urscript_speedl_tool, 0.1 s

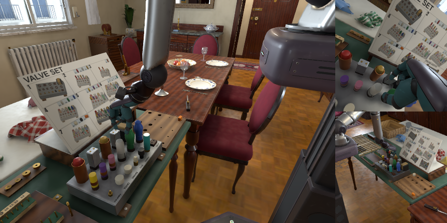R -153 369 537, -6 99 -9, -85 -1 53, 20, tips 15 22 124, 15 72 125, 6 43 74, -10 40 66, -22 39 59. Base. Camera 558, 1 49 87, 100 -2 0

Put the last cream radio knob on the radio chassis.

speedl(in_tool([-0.154, 0.182, -0.029, -0.17, 0.25, 0.98]), a=5)
rq_move(200)
set_thumb([0.000, 0.000, 0.000])
set_index([0.000, 0.000, 0.000])
set_middle([0.000, 0.000, 0.000])
set_ring([0.000, 0.000, 0.000])
set_little([0.000, 0.000, 0.000])
set_base([0.000, 0.000, 0.00])
